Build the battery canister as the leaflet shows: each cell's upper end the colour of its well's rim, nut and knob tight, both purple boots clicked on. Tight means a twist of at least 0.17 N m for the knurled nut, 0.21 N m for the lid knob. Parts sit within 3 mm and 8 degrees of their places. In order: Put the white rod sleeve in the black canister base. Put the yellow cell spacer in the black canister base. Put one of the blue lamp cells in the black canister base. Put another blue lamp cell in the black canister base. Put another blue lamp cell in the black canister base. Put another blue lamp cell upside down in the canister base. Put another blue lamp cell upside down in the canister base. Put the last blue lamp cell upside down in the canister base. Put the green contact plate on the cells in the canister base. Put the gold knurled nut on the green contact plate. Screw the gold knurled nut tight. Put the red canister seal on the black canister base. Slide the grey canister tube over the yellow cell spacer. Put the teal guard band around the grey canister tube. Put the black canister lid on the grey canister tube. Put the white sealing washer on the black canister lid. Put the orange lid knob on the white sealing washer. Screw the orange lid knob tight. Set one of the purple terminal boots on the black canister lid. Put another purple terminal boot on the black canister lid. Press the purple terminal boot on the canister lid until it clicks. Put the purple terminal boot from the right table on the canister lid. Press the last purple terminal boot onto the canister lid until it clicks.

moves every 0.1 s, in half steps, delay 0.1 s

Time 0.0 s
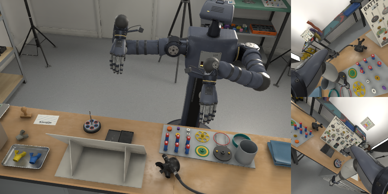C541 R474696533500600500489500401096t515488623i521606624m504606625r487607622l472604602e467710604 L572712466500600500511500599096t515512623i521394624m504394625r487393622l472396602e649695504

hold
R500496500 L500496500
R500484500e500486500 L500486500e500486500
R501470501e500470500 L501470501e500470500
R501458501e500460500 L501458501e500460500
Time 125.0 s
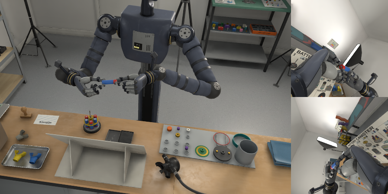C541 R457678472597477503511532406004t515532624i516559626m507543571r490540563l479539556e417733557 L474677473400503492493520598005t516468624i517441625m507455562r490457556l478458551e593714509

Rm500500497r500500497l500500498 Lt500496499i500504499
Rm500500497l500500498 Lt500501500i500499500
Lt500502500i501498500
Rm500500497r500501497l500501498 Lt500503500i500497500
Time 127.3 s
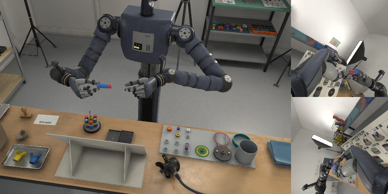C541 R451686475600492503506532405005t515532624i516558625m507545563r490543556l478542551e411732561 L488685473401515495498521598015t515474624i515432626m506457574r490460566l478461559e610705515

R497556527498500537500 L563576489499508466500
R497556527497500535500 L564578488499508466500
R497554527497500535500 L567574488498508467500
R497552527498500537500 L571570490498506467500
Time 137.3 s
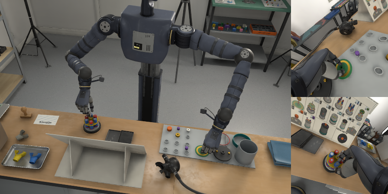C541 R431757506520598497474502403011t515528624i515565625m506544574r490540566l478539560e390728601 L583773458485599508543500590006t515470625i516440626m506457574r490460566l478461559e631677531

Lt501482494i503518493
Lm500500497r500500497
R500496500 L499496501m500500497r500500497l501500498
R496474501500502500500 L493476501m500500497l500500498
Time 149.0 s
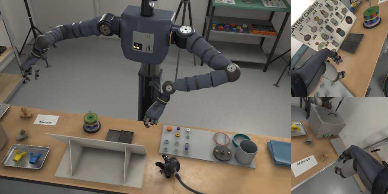C541 R351721533500600500409500458011t515528624i515565625m506544574r490540566l478539560e374697621 L517756488497600503567500574031t515476624i524430626m506430625r490460566l479460559e610685508

L598520490499504499500e564474566
L598518490499504499500
L597518491499504496500
L591518491499504496500
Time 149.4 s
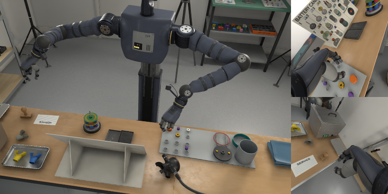C541 R351721533500600500409500458011t515528624i515565625m506544574r490540566l478539560e375697621 L539761486498600501570500572031t515476624i524430626m506430625r490460566l479460559e626680523

L573514491
L551510494499502499500
L527506497
hold
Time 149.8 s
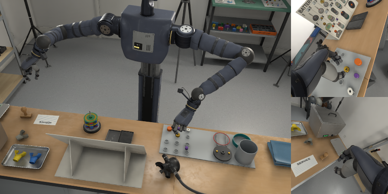C541 R351721534500600500409500458011t515528624i515565625m506544574r490540566l478539560e375697621 L554763484500600500571500570031t515476624i524430626m506430625r490460566l479460559e633677534

hold
hold
hold
L499520501
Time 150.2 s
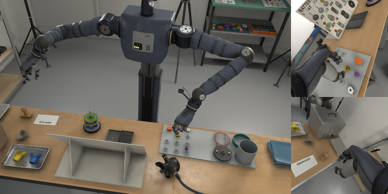C541 R351721533500600500409500458011t515528624i515565625m506544574r490540566l478539560e375697621 L554764484500600500571499570031t515476624i524430626m506430625r490460566l479460559e633677535

L497540503
L497546503
L497538500499500501500t500496500i500505500m500505500
L500526500t500495500i500506500
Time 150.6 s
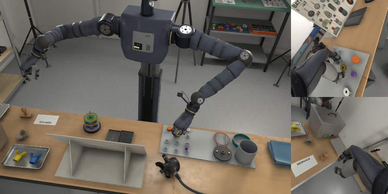C541 R351721533500600500409500458011t515528624i515565625m506544574r490540566l478539560e375697621 L553772484500600500571500570031t515476624i524430626m506430626r490460566l479460559e631680532

L500512500t500495500i500506500m500506500
Lt500496500i500506500m500506500
L500500500t500495500i500506500m500505500
Lt500499500i500502500m500501500
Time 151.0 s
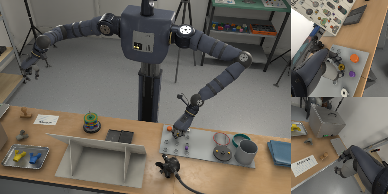C541 R351721534500600500409500458011t515528624i515565625m506544574r490540566l478539560e375697621 L553774484500600500571500570020t515472625i524437626m506437626r490460566l479460559e630681531

Lt501494498i499503498m500502498r500500499
Lt501489497i499505498m500504498r500500497l500500498
Lt501486496i499506498m500506497
Lr500500497l501500497
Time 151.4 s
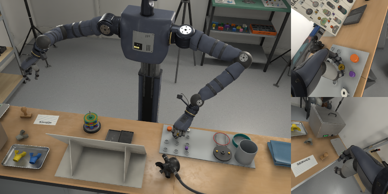C541 R351721533500600500409500458011t515528624i515565625m506544574r490540566l478539560e375697621 L553774484500600500571500570018t515471624i524438626m506438625r490460564l479460558e630681531

Li499507498m500506498r500500497
L500496500t501487497l501499498
L493476501r500500497l500500498
L480454502
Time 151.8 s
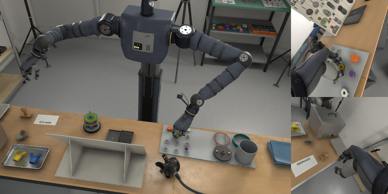C541 R351721533500600500409500458011t515528624i515565625m506544574r490540566l478539560e375697621 L553773484500600500571500570017t515471624i524438626m506438625r490460561l479460555e631681531

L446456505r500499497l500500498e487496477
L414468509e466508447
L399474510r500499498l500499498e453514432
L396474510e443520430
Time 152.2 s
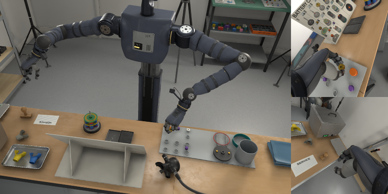C541 R351721534500600500409500459011t515528624i515565625m506544574r490540566l478539560e375697621 L539765486500600500571500570017t515470624i524438626m506438625r490460558l479460553e627681526

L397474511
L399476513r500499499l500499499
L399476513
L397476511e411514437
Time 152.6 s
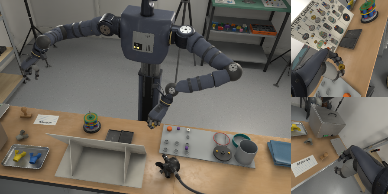C541 R351721533500600500409500459011t515528624i515565625m506544574r490540566l478539560e374697621 L516759488500600500571500570017t515470624i524438626m506438625r490459557l478459552e613686511

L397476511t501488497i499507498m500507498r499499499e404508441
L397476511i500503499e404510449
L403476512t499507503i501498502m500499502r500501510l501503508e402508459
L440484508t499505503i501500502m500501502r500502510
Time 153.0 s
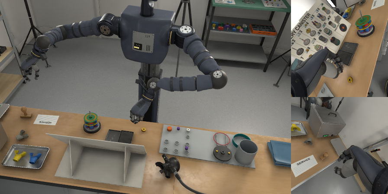C541 R351721533500600501409500459011t515528624i515565625m506544574r490540566l478539560e374697621 L493754491500600500571500570000t516458621i523446623m506445623r490458556l478458551e592688498

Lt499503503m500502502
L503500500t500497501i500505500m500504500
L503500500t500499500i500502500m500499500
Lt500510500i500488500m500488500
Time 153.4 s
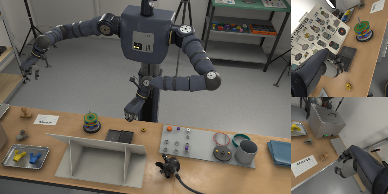C541 R351721534500600500409500458011t515528624i515565625m506544574r490540566l478539560e375697621 L488752492500600500571500570000t515461625i524447626m506447625r490460566l479461559e585689495

Lt500515500i500484501m500483500
Li500485500
hold
hold
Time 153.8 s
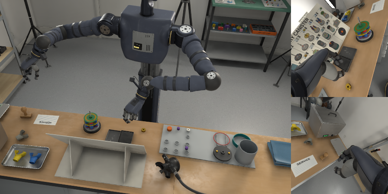C541 R350721533500600500409500458011t515528624i515565625m506544574r490540566l478539560e375697621 L488752492500600500571500570028t515475625i524432626m506431625r490460566l479461559e585689495

hold
hold
hold
hold
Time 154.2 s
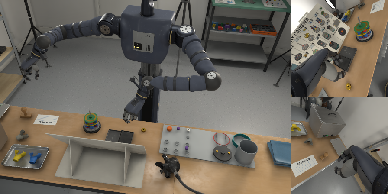C541 R351721533500600500409500458011t515528624i515565625m506544574r490540566l478539560e375697621 L488752492500600500571500570031t515476625i524430626m506430625r490460566l479461559e585689495

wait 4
Ri500501500
Rt499494502i500509502m500500507
Rt499481503i501520503m499503525
Rt500469501i503530501m498534547
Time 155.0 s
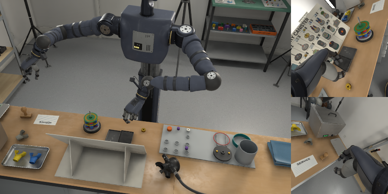C541 R351721533500600500409500458016t515525625i515570627m506543578r490540566l478539560e375697621 L488752492500600500571500570031t515476625i524430626m506430625r490460566l479461559e585689495

Rt500467497i507530497m498559542
Rt501477496i506521496m500556524
Ri505510497m502531504
Rm502512500
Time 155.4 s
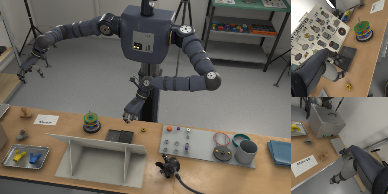C541 R351721533500600500409500458095t515490624i522602625m504600626r490540566l478539560e375697621 L488752492500600500571500570031t515476625i524430626m506430625r490460566l479461559e585689495

hold
hold
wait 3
R523498493500492500500t500513501i500487501m500492499 L506472500
R549496483500482500500t500517501i500484501m500488499 L516448497500496500500
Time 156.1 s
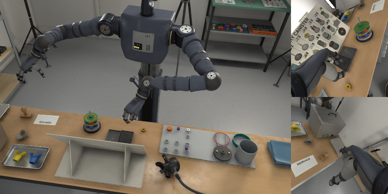C541 R351721533500600500409500458096t515488623i523605624m506606626r490540566l478539560e375697621 L488752492500600500571500570031t515476625i524430626m506430625r490460566l479461559e585689495

R575504473500474500500t499515501i500486501m500489500 L549448489500490500500
R594516467500468500500t499513500i500488500m500487500 L583460482500486500500e576464528
R601518463500464500500t500514500i500488500m500488500 L599466479500484500500
R601518463500464500500t500514500i500489500m500488500 L603470477501482499500
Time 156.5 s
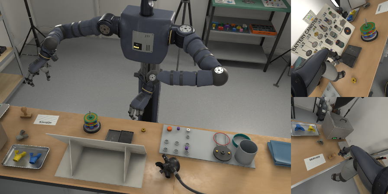C541 R366723528500600501418500442069t515506624i523588626m506593625r490540566l478539560e374695619 L498742490500600499566501575031t515476625i524430626m506430625r490460566l479461559e595682498

R600520464499464499500t500511500i500488500m500488500 L600472477501482499500
R598522463499464499500t500508500i500493500m500488500 L598472477500482500500
R598522463499464499500t500501500i500495500m500489500 L599472479500482500500
R600522464499464499500t500502500i500497500m500495500 L600472477501482499500
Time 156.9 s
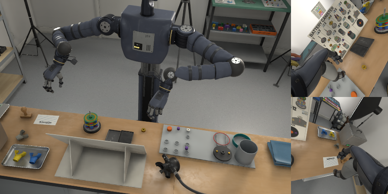C541 R388727520499600501437500422039t515521624i523573625m506577625r490540566l478539560e373699611 L521735484500600500555501583031t515476625i524430626m506430625r490460566l479461559e615677511

R600524467499464499500t500499500i500499500m501500500 L600470477501482499500
R600524467500464500500t500507499i500496499m500499499r500500499l501500499 L600472477500482500500
R599524470500464500500t500501500i500499500m500499500r499500500l501500500 L599472479499482499500
R599526473500466497500t501507499i500496499m500496499r500500499l500500499 L599472479500482497500
